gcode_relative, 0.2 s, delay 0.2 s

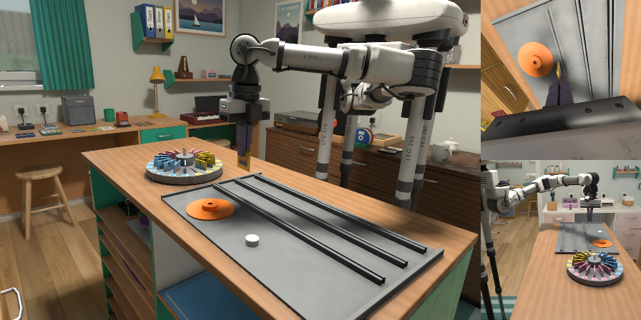R 737 -89 148, 0 0 -100, -95 30 0, 2. Base. Camera 1288 346 336, -74 -60 -29, -63 77 2

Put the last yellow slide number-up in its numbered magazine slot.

G91 G1 X-10.6 Y-47.1 Z0.1 A-0.1 B0.0 C-0.4 S0.0
